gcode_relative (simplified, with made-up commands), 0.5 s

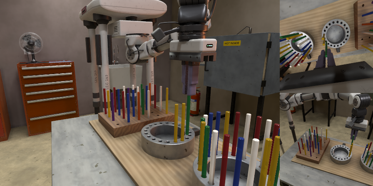R 841 -161 185, 0 0 -100, -100 1 0, 7. Base. Camera 1190 -480 289, -86 45 -23, 46 89 -2

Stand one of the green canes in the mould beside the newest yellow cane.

G91 G1 X1.1 Y-1.3 Z-8.4 A0.0 B0.0 C0.0 S0.5
